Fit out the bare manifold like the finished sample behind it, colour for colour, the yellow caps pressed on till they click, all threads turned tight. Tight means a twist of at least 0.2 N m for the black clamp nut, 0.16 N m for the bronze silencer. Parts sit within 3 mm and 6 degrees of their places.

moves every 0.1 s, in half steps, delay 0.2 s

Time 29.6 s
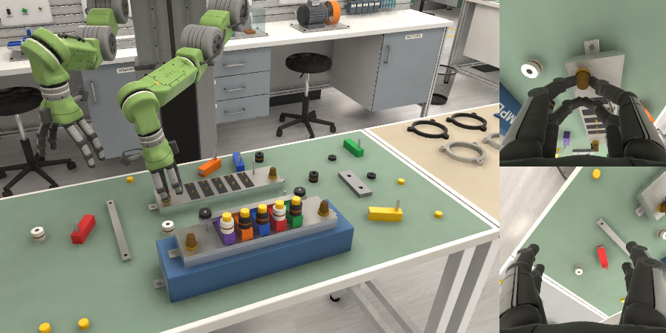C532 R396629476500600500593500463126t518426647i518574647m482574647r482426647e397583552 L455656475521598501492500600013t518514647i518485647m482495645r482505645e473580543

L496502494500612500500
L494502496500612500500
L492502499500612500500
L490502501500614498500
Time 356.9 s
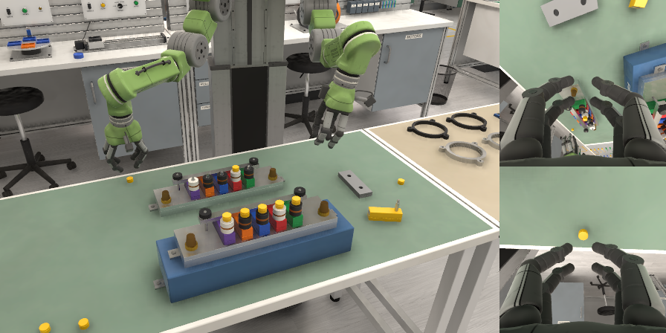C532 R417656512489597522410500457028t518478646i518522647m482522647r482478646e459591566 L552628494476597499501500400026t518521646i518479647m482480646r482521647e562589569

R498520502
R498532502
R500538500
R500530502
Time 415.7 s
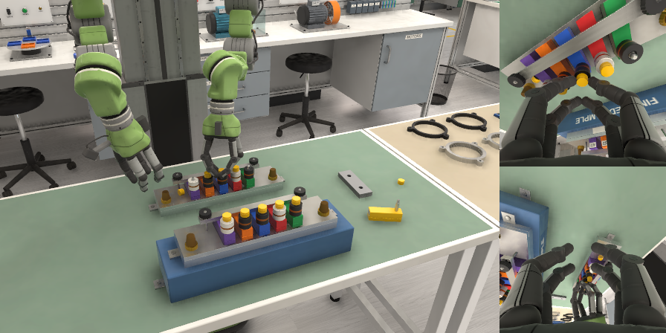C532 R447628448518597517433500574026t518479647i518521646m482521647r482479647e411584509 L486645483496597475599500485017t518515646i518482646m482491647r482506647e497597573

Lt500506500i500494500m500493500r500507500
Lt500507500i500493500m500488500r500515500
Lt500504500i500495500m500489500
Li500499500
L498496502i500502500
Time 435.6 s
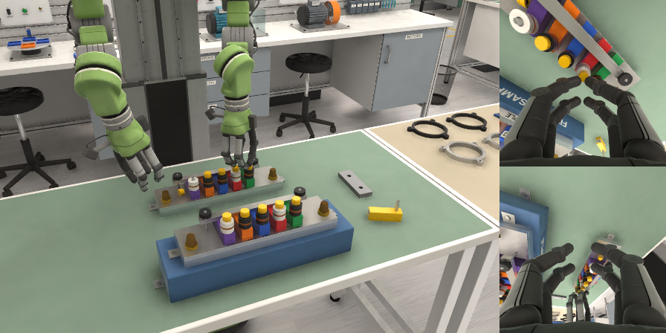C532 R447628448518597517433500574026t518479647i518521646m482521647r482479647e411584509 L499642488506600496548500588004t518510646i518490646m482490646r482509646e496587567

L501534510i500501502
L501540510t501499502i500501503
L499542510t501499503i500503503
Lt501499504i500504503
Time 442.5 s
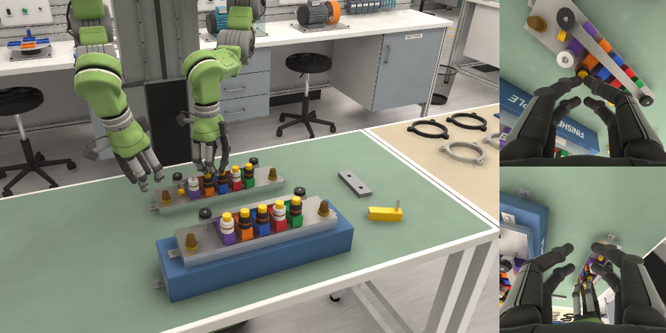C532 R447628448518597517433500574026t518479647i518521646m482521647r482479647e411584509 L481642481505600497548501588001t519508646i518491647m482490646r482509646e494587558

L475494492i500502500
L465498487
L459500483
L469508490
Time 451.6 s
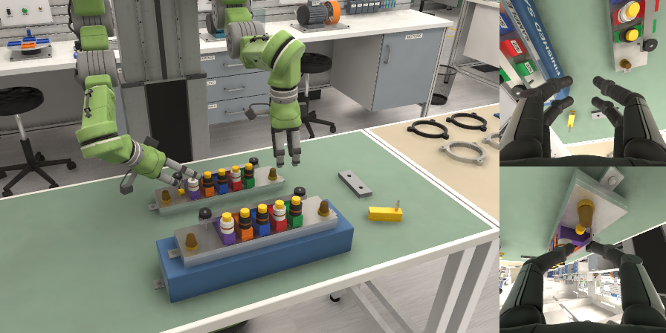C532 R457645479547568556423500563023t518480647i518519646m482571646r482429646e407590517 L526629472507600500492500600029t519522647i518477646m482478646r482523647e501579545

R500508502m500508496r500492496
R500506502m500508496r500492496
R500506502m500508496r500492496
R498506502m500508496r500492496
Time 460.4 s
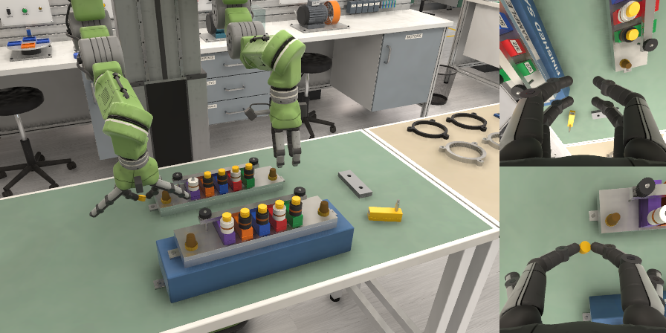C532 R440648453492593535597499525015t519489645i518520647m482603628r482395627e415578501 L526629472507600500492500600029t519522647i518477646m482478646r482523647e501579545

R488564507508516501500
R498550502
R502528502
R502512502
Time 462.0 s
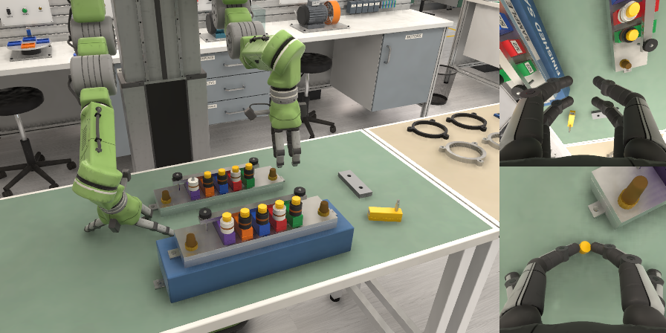C532 R433668455504586551600500493015t519489645i518520647m482603628r482395627e413585492 L526629472507600500492500600029t519522647i518477646m482478646r482523647e501579545

hold
Rt500493500i500504500
Rt500495499
Rt500495499
Rt500493500i500503500
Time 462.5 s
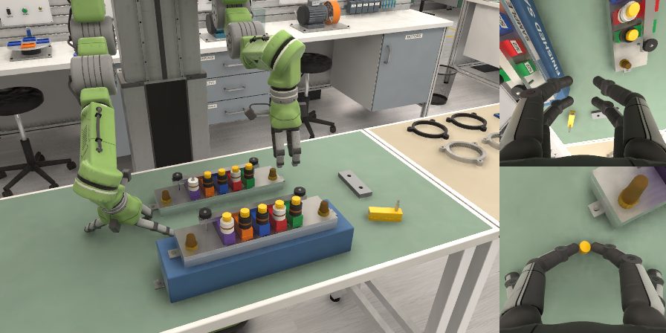C532 R433668455504586551600500493016t519488645i518520647m482603628r482395627e413586492 L526629472507600500492500600029t519522647i518477646m482478646r482523647e501579545

Rt500491500
Rt500493501
Rt500497500
hold
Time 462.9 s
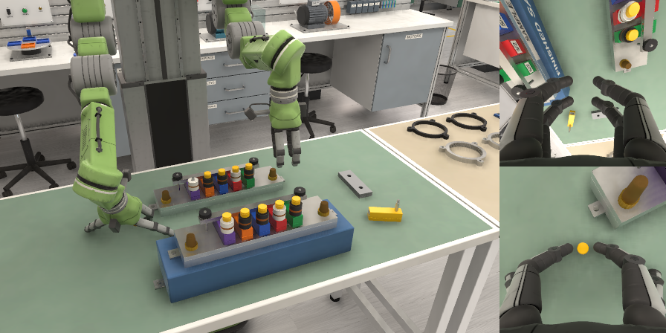C532 R433668455504586551600500493031t519477644i518524647m482603628r482395627e413586492 L526629472507600500492500600029t519522647i518477646m482478646r482523647e501579545

Rt500501500
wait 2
R500486502
R500468502t500501499
R498442502e497482510
R498424504
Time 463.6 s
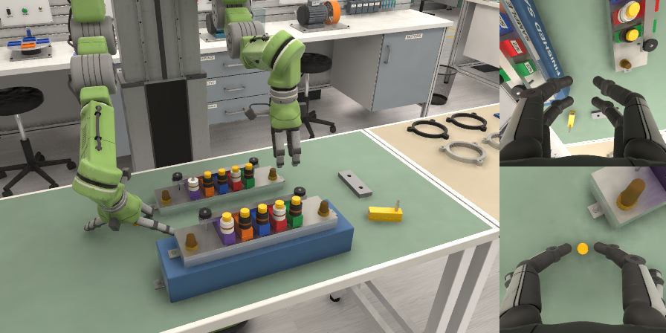C532 R433667455504586551600500493032t519476644i518525647m482603628r482395627e413585493 L526629472507600501492500600029t519522647i518477646m482478646r482523647e501579545

R500424502
R500434504e498472504
R500452502
R498472500
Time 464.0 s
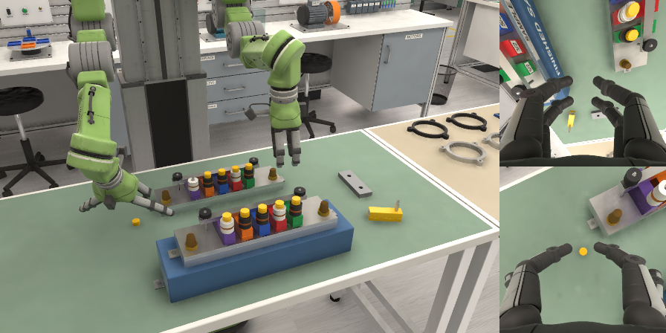C532 R433651455504586550600500493031t519477643i518525647m482603628r482395627e412579496 L526629472507600500492500600029t519522647i518477646m482478646r482523647e501578545

R500486500
R500494502
hold
hold
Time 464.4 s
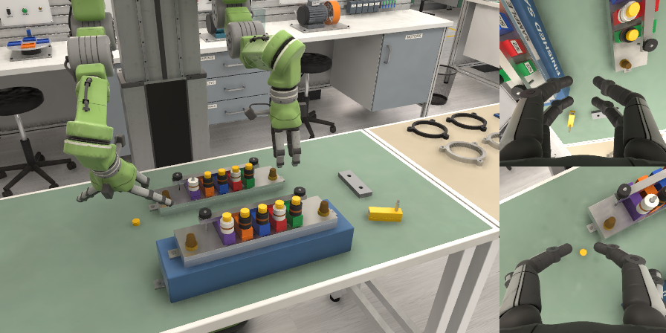C532 R433645455504586551600500492031t519477643i518525647m482603628r482395627e412575496 L526629472507600501492500600029t519522647i518477646m482478646r482523647e501578545

Rm500496504r500504503
Rm500493506r500507506
Rm500493506r500507506
Rm500493506r500507506
Rm500492505r500507505
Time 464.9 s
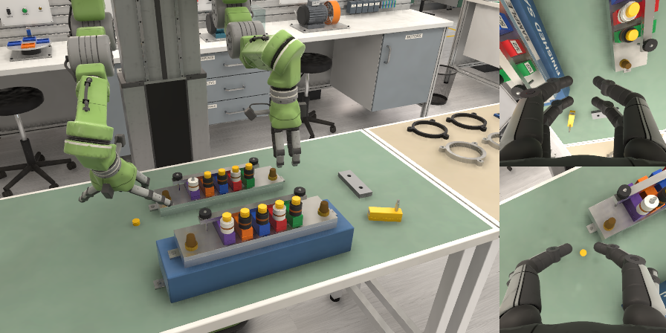C532 R433645455504586551600500493031t519477643i518525647m482599632r482400631e412575496 L526629472507600500492500600029t519522647i518477646m482478646r482523647e501578545

Rm500492505r500508505
Rm500492505r500508505
Rt500499501m500492505r500508505
Rm500492504r500508504
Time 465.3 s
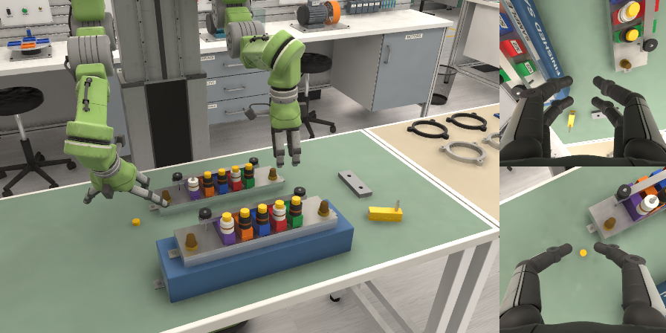C532 R433645455504586551600500493031t519478643i518525647m482591638r482408637e412575496 L526629472507600500492500600029t519522647i518477646m482478646r482523647e501578545

Rt500498501m500492504r500508504
Rm500492504r500508504
Rt500498501m500492504r500508504
R500498500498502500500t500500502i500497499m500491503r500510503
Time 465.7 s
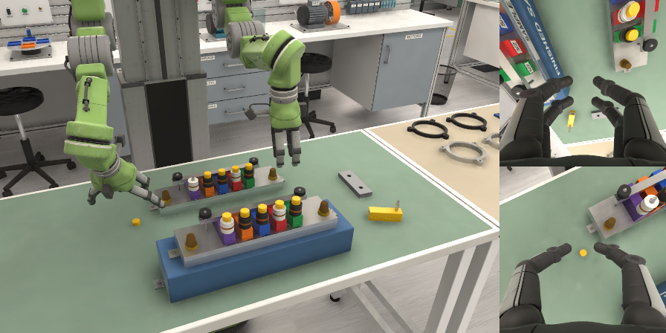C532 R433645455504586551600500493032t519476644i518525647m482582643r482417642e412575496 L526629472507600500492500600029t519522647i518477646m482478646r482523647e501578545

R500500496492508501500t500502502m500488502r500513503
R501504492482518501500m500487500r500514501
R505510486466534506500t500503500i500499500m500489500r500512500
R506512477455546511500m500489499r500511499
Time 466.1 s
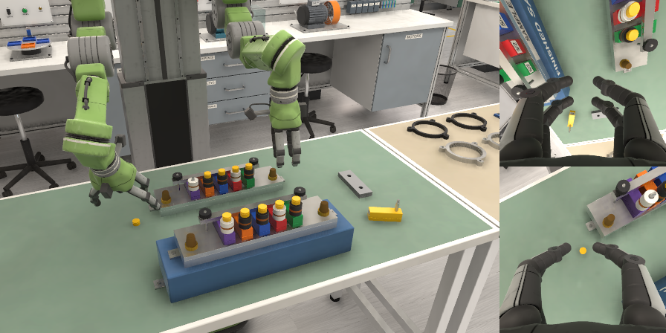C532 R433646454506588547599500488030t519476647i518523646m482569647r482431647e412576497 L526629472507600501492500600029t519522647i518477646m482478646r482523647e501578545

R508514475449554518500m500488500r500511500
R509516479448556524500m500488500r500512500
R502518502450556530500m500488500r500513500
R492518527456552531500m500488500r500512500
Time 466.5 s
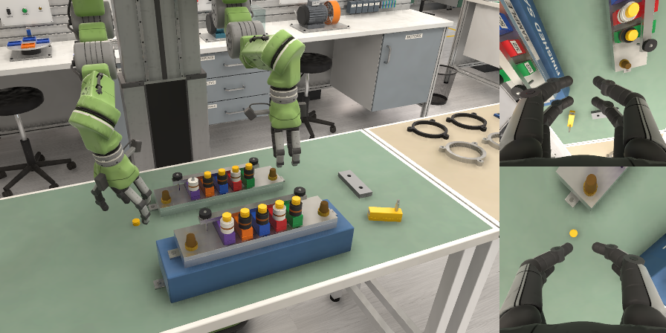C532 R435649448506599513589501454028t519478646i518522646m482554646r482445647e409583511 L526629472507600501492500600029t519522647i518477646m482478646r482523647e501578545

R481516547468540526500m500488500r500512500
R478514556479526518500m500488500r500512500
R483516539491514509500m500488500r500512500
R493518517498504504500m500488500r500512500
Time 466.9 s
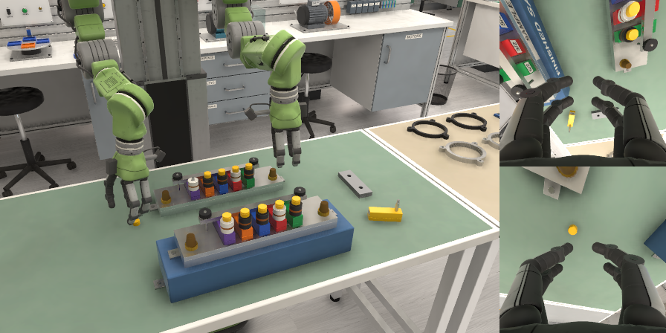C532 R433652452487598488569500428028t519478646i518522646m482542647r482458647e405586528 L526629472507600501492500600029t519522647i518477646m482478646r482523647e501578545

R498512504m500488500r500512500
R500504500500500500500t500502499i500497499m500498499r500502499
R500502502t500506498i500490497m500494498r500506498
Rt500499500i500501500m500496500r500504500
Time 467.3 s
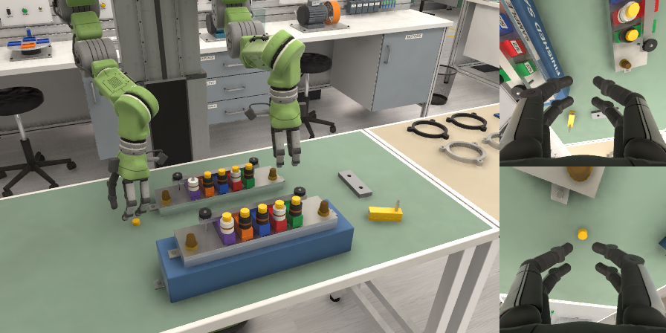C532 R431656457481597484565500424028t519478646i518522646m482527647r482473647e402587532 L526629472507600500492500600029t519522647i518477646m482478646r482523647e501578545

Rt500501500i500497499m500494499r500506499
Rt500505499i500492498m500488498r500512498
Rt500498501i500503501m500499501r500501501
hold
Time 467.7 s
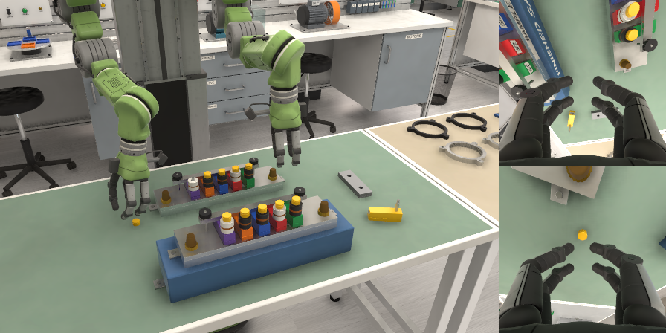C532 R431656457481597484565500424022t519480646i518518645m482522646r482478646e402587532 L526629472507600500492500600029t519522647i518477646m482478646r482523647e501578545

R500500500
R498510502i500504501
R498520502
R498532502500498500500
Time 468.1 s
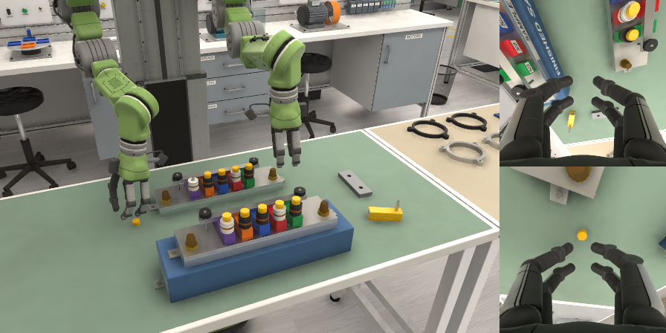C532 R431656457481597484565500424026t519479647i518521646m482521647r482479647e402587532 L526629472507600501492500600029t519522647i518477646m482478646r482523647e501578545

R500538500
R498532500
R500518500
R500508502
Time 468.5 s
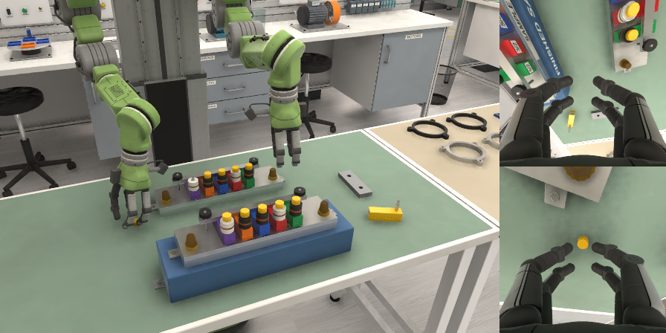C532 R430664457481597484565501424027t519478647i518521647m482522647r482479647e402589531 L526629472507600500492500600029t519522647i518477646m482478646r482523647e501578545

hold
R498502504
hold
Ri500501500
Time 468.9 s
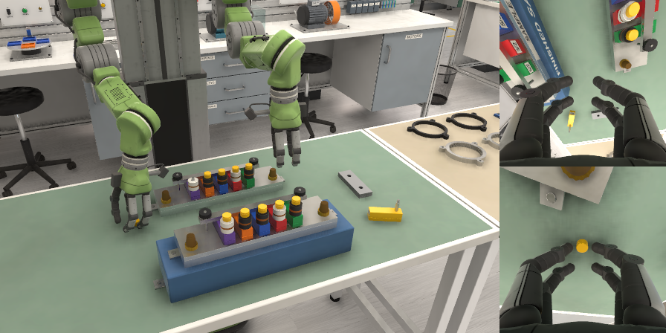C532 R431665456481597484565500424027t519478647i518521646m482522647r482479647e403590531 L526629472507600500492500600029t519522647i518477646m482478646r482523647e501578545

hold
Rt500502500i500498500m500497500r500503500
Rt500505500i500496500m500495500r500505500
Rm500495500r500505500
Rt500505500i500496500m500495500r500505500
Rt500505500i500496500m500495500r500505500
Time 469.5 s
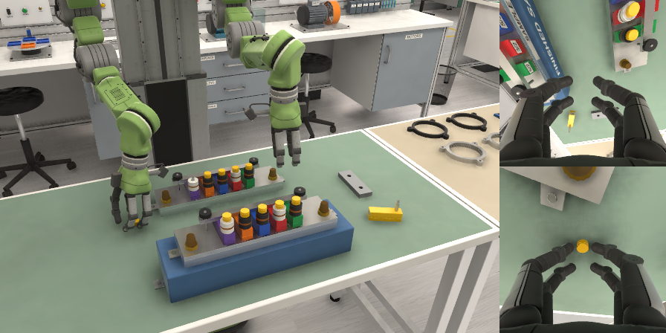C532 R431665457482597484565500424025t519480646i518521646m482520647r482480647e403590531 L526629472507600500492500600029t519522647i518477646m482478646r482523647e501578545

Ri500496500m500495500r500505500
Rt500505500i500496500m500495500r500506500
Rt500499500i500501500m500495500r500506500
Rt500499500m500495500r500506500
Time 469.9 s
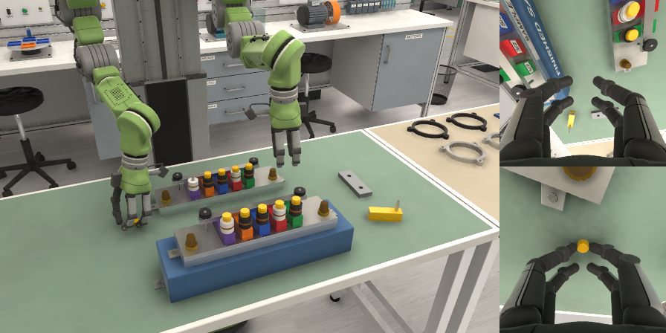C532 R431665457482597484566500424016t519485647i518517646m482513647r482487647e403590531 L526629472507600500492500600029t519522647i518477646m482478646r482523647e501578545

Rm500494500r500506500
Rm500494500
Rt500505498i500493498m500494497r500506497
Rt500510496i500486495m500487493r500513493
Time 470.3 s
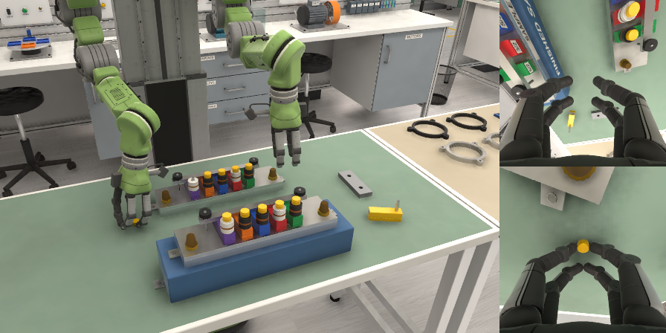C532 R431665457482597484566500424016t519485647i518517646m482508647r482493647e403590531 L526629472507600500492500600029t519522647i518477646m482478646r482523647e501578545

Rt500514494i500480492m500482489r500519489
R498498502
R498488502t500513495
R502474504498504500500t500511496i500485494m500486493r500515492
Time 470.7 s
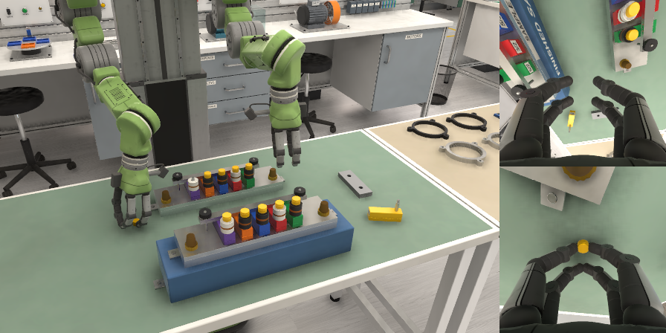C532 R431665457482597484565500424012t519487646i518515646m482506646r482495646e403590531 L526629472507600500492500600029t519522647i518477646m482478646r482523647e501578545

R521458514498518500500t500506498i500491497m500492496r500509496e500508498 Le500498500
R540448529500534500500t500505498i500492498m500494497r500507497
R555448540500548500500t500507498i500490497m500491496r500509496
R568450547500558500500t500508497i500488496m500489495r500511495e524478470
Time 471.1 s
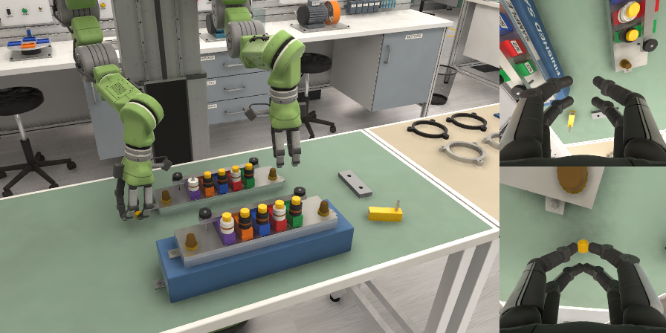C532 R433659459480597485558499419013t519486646i518516646m482506646r482495646e402590532 L526629472507600500492500600029t519522647i518477646m482478646r482523647e501578545

R572454551502562500500t500510496i500486494m500487493r500513493
R574454551502562500500t500511495i500484493m500485492r500515492
R574454551502560500500t500512494i500482492m500483491r500517491
R570456551502558500500t500513494i500481492m500483491r500517491
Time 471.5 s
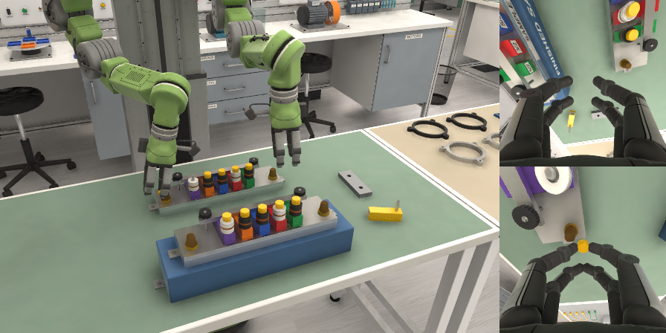C532 R448648469476597494520499402013t519487646i518515646m482506646r482495646e406586527 L526629472507600501492500600029t519522647i518477646m482478646r482523647e501578545

R562464546500552500500
R549474535500542500500
R528492520502524498500
R511508507t500508497i500487495m500488495r500512494
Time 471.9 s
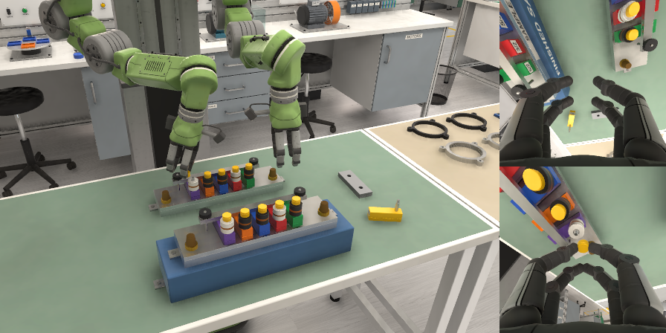C532 R462640479475597504480499402012t519487646i518515646m482506645r482495646e414580522 L526629472507600500492500600029t519522647i518477646m482478646r482523647e501578545

R500510502500502500500t500505498i500492497m500493497r500507497
R498504502
hold
hold
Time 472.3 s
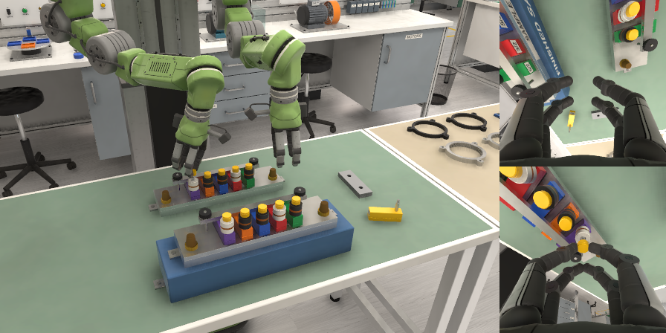C532 R464641480476597506472499404013t519486646i518516646m482506646r482495646e416580521 L526629472507600500492500600029t519522647i518477646m482478646r482523647e501578545

hold
R500500500502500498500
R500502500
R500504502
R500506502
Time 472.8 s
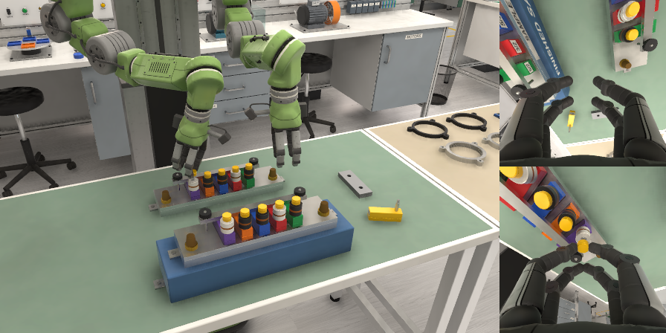C532 R465641481477597507472500404013t519486646i518516646m482507646r482495646e416580521 L526629472507600500492500600029t519522647i518477646m482478646r482523647e501578545

R498506502
R498508502
R498510502
R498510500
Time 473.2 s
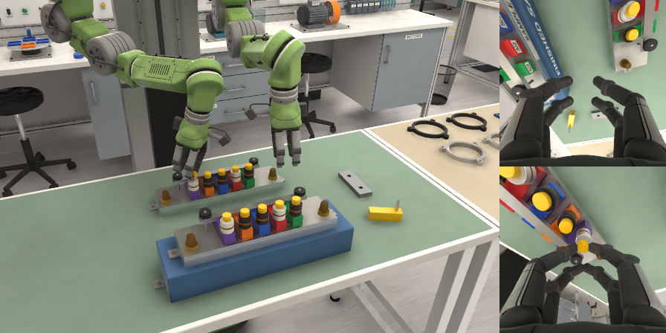C532 R465643481477597507472500404013t519486646i518516646m482507646r482495646e416581521 L526629472507600500492500600029t519522647i518477646m482478646r482523647e501578545

R498508500
R500504502
hold
Rt500507498i500490497m500491496r500509496
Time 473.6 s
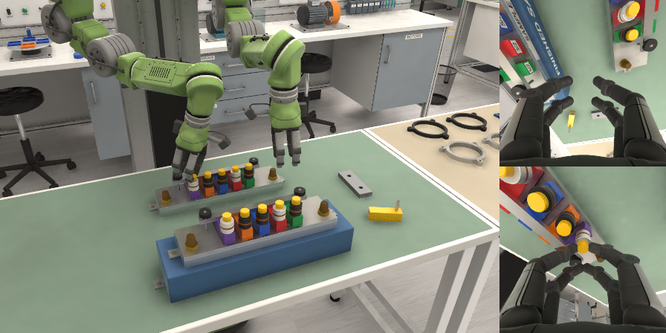C532 R465645481477597507472500404013t519486646i518516646m482507646r482495646e416582521 L526629472507600500492500600029t519522647i518477646m482478646r482523647e501578545

Rt500509497i500488496m500489495r500511495
Rt500510496i500486495m500487494r500513493
Rt500508497i500489496m500489495r500511495
Rt500502499i500496499m500496499r500504499
Rt500499500i500501500m500501500r500499500
Rt500498500i500501500m500502500r500498500
Rt500498500i500502500m500502500r500498500
Rt500497500i500502500m500502500r500498500
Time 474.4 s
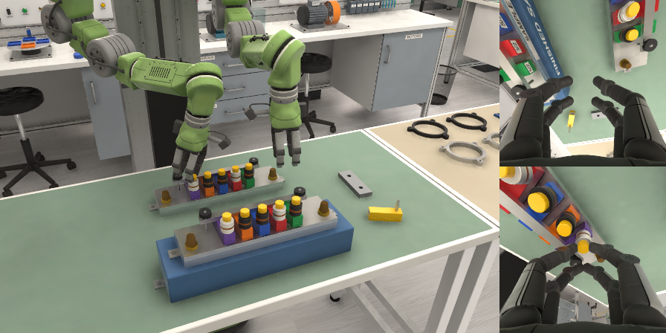C532 R465645481477597507472500404015t518486646i518517646m482508646r482494646e416582521 L526629472507600500492500600029t519522647i518477646m482478646r482523647e501578545

Rt500494500i500506500m500507500r500493500
Ri500506500m500511500r500487500
Rt500497500i500504500m500510500
Ri500500501m500507500
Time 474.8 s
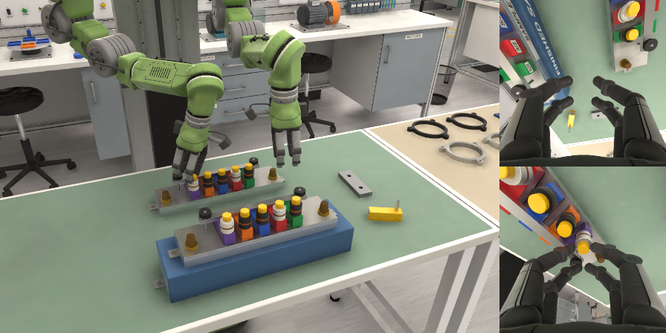C532 R465645481477597507472500404024t518481646i518521646m482512646r482490646e416582521 L526629472507600500492500600029t519522647i518477646m482478646r482523647e501578545

R498496502i500498500
R498482502
R498464502498506496500r500499500
R496452504493524482500
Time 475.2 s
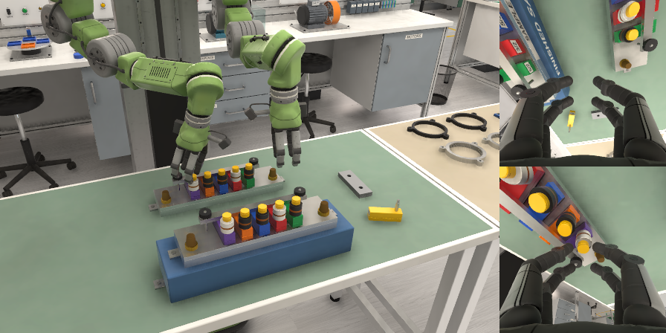C532 R465644481477597507472500404027t518479647i518522647m482520646r482480646e416582521 L526629472507600500492500600029t519522647i518477646m482478646r482523647e501578545

R494454506490536473500
R494478506492528478500
R496502504495514490500
R500510500
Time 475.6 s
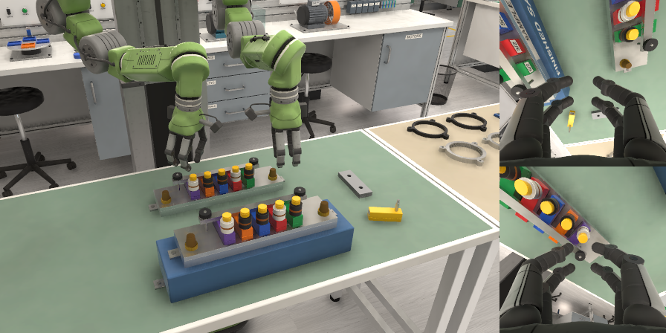C532 R465635481491600505456500410026t518479647i518521646m482520646r482479646e410581525 L526629472506600500492500600029t519522647i518477646m482478646r482523647e501578545

R502506500
R500502502500500500500
hold
hold
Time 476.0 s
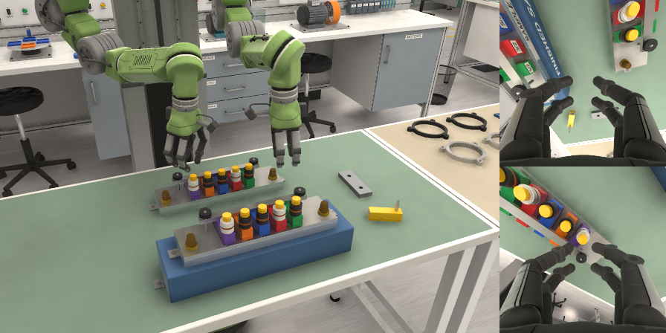C532 R465637481494600504452500412026t518479647i518521646m482520646r482479646e408582526 L526629472507600501492500600029t519522647i518477646m482478646r482523647e501578545

hold
hold
hold
Rt500509500i500492500m500491500r500510500
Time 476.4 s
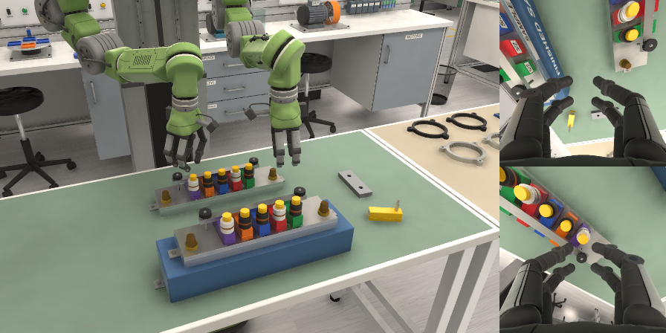C532 R465637482494600503452500412026t518479647i518521646m482520646r482479646e408582526 L526629472507600500492500600029t519522647i518477646m482478646r482523647e501578545

Rt500511500i500488500m500489500r500511500
hold
Rm500495500
hold
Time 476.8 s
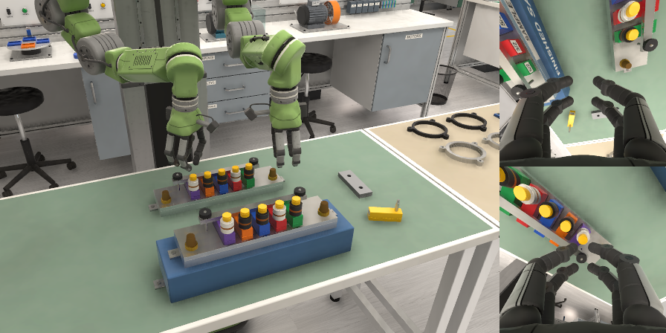C532 R465637481494600504452500412010t518488647i518514647m482513646r482487647e408582526 L526629472507600501492500600029t519522647i518477646m482478646r482523647e501578545

hold
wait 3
R498510502
R498520502
R498520502
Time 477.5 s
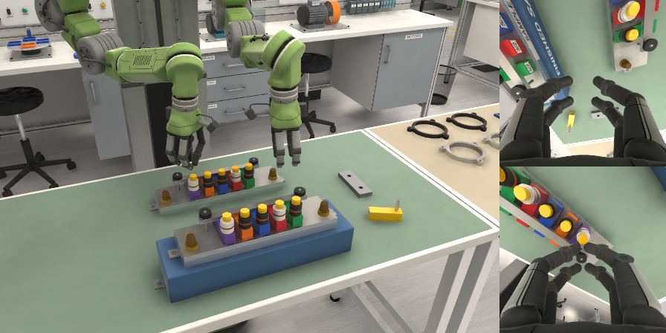C532 R465637482494600504452500412004t518490647i518510646m482510646r482490646e408582526 L526629472507600500492500600029t519522647i518477646m482478646r482523647e501578545

R498516502
R500508502
Re498520500
R498500500
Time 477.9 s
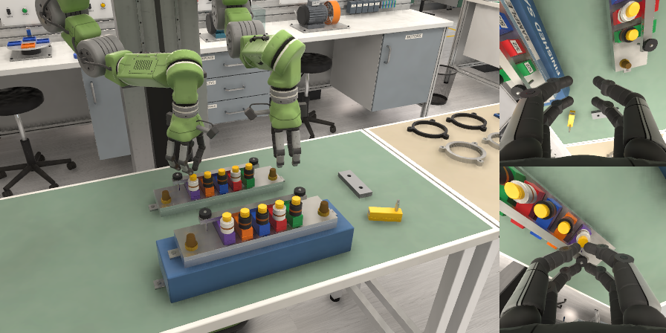C532 R464641482494600504452500412004t518490646i518510646m482510646r482490646e407584526 L526629472507600500492500600029t519522647i518477646m482478646r482523647e501578545

hold
R498502502
R498510502
R498518504
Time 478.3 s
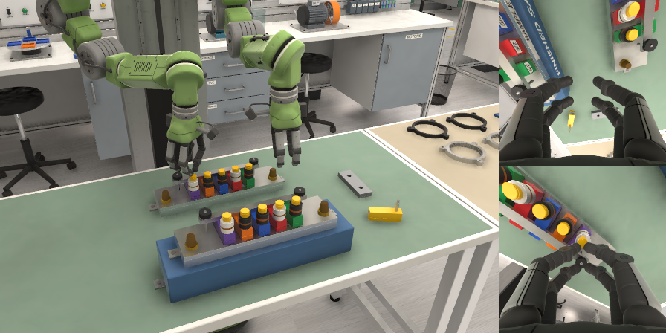C532 R464642481494600504452500412004t518490647i518510646m482510646r482490646e408585526 L526629472507600500492500600029t519522647i518477646m482478646r482523647e501578545

R496522504
R492530507i500501501
R493538509t500501500i500502503
R493542511t500502501i500501504
